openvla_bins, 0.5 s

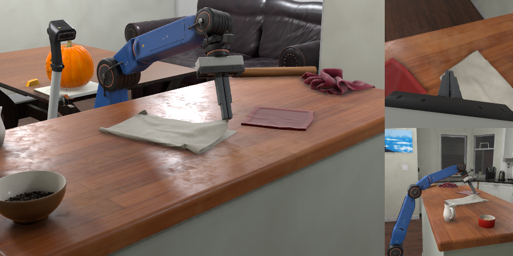R 96 -36 1552, 13 97 -22, -97 8 -23, 2. Camera 1568, -1 -95 -31

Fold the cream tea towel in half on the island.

132 147 136 127 129 126 59
